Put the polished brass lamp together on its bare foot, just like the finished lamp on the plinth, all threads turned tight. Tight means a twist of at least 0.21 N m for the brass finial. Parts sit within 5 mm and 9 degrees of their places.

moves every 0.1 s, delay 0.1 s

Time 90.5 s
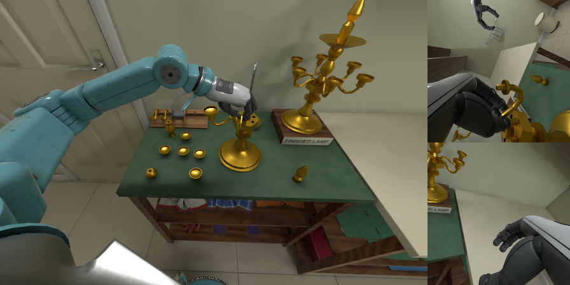C546 R614550275491599510576500565053t515513624i524580625m506580625e629530192 L521569341537586534408530524003t515462624i524446625m506444625e414555320

L499501500503500500500
L501501499504499501500
L502502498506499502500
L502502497508499503500
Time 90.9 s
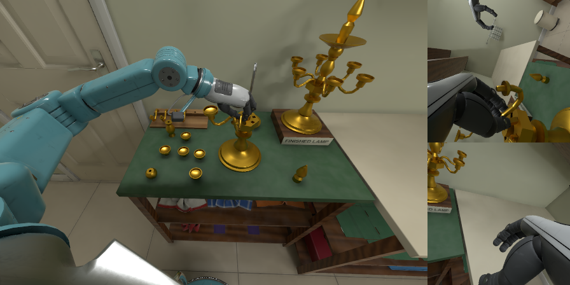C546 R614550275491599510576500565053t515513624i524580625m506580625e629530192 L521570341537585538407529524003t515463624i524446625m506444625e413555319

L502503496509500504500
L503503496508500504500
L502501497505500503500
hold
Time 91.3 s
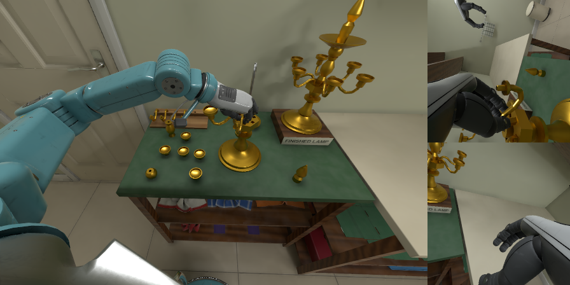C546 R614550275491599510576500565053t515513624i524580625m506580625e629530192 L521571340532581548406521527003t515463624i524446625m506444625e415555320

hold
hold
L500503498504502503500
L501505496507503506500
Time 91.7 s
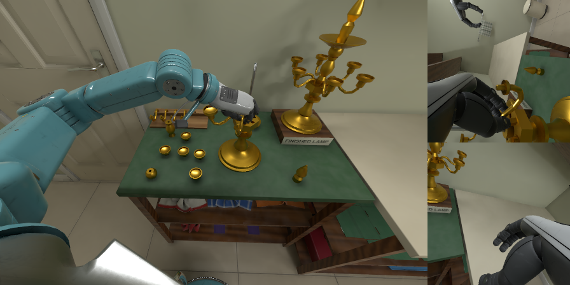C546 R614550275491599510576500565053t515513624i524580625m506580625e629530192 L522571340531581550406520527003t515462624i524446625m506444625e416555320

L502506496507502507500
L502507498504501506500
L502506499502500505500
L501505499501500503500
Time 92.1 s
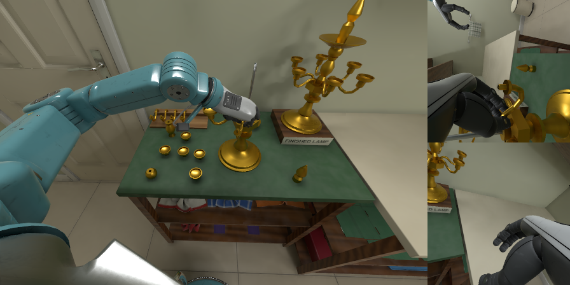C546 R614550275491599510576500565053t515513624i524580625m506580625e629530192 L522573339526579556405509531003t515463624i524446625m506444625e418555321

hold
L500501500500501501500
L498500501500504501500
L496500501500508500500e493494498
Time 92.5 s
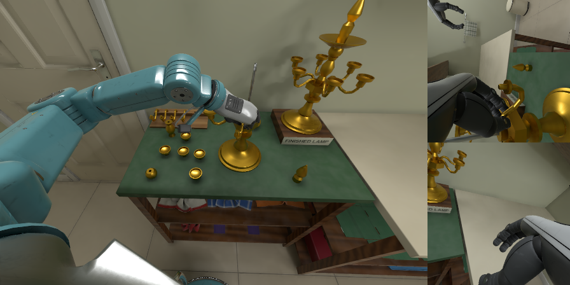C546 R614550275491599510576500565053t515513624i524580625m506580625e629530192 L522574339524579556405506532003t515463624i524446625m506444625e419555322

L494500503500513500500
L492500504500516500500
L491500505499518500500
L492500506499519500500t502487496m500507497
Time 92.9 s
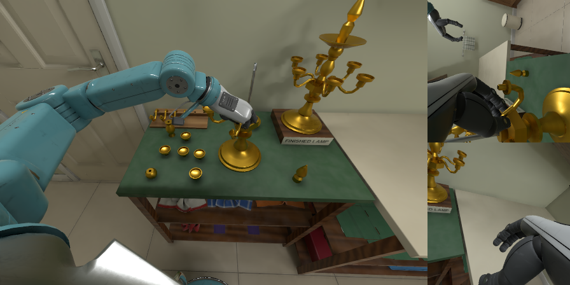C546 R614550274491599510576500565053t515513624i524580625m506580625e629530192 L520574340533579552412506547003t515462624i524446626m506444625e416553321

L492500506500519500500
L493500506500519500500
L493500507500519500500
L494500507500519500500
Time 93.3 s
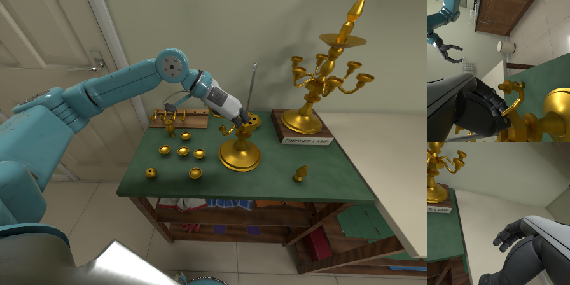C546 R614550275491599510576500565053t515513624i524580625m506580625e629530192 L518574342546579541428506569003t515462624i524445626m506444625e415554320

L494500508501518500500
L495500508501518501500
L495500509500519501500
L496500509500519501500
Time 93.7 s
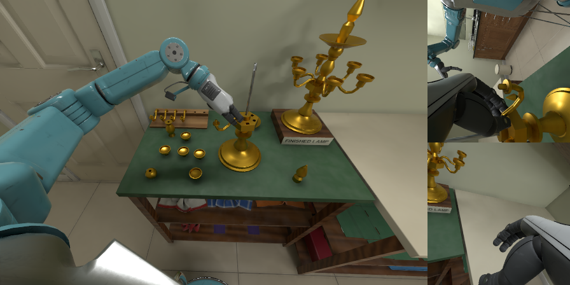C546 R614550274491599510576500565053t515513624i524580625m506580625e629530192 L516574344555579527449506586003t515462624i524445626m507444625e420556322

L497501509500518500500e522495507
L497500509501517500500
L498500508501515501500
L499501506500511501500
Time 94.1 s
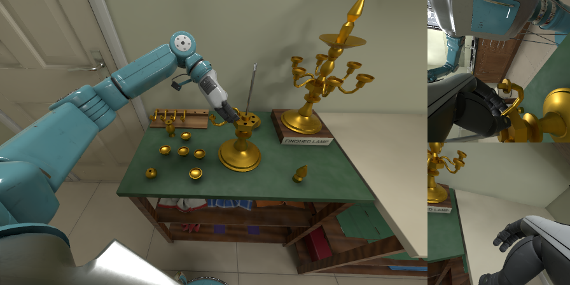C546 R614550275491599510576500565053t515513624i524580625m506580625e629530192 L515574347561579512474506596003t516462624i524445626m507444625e429555325

hold
hold
hold
L500500501500501500500t500494498i499504499m500503499
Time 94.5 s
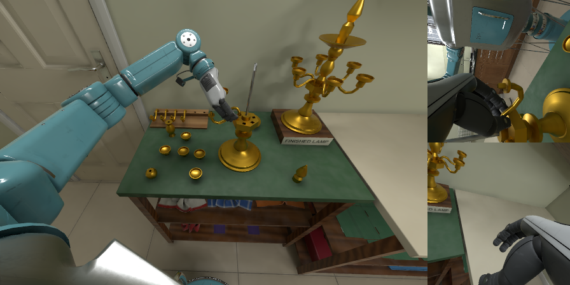C546 R614550275491599510576500565053t515513624i524580625m506580625e629530192 L515574348561579505483506598002t516462624i524445626m507444625e434554326

Lt501500500i500500501m500501500
Lt500501500i500499500m500499500
L500501500t500502500i500499499m500498500
Li500498499m500498499
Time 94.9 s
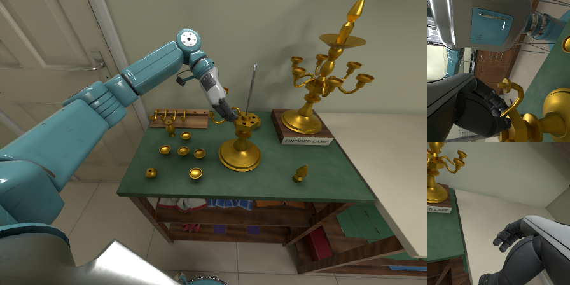C546 R614550275491599510576500565053t515513624i524580625m506580625e629530192 L514574349561579505484506599006t516464625i524444626m507442626e434553326

Lt500503500i500497500m500497500
Lt500508500i500490500m500492500
Lt500508500m500492500
Lm500495500
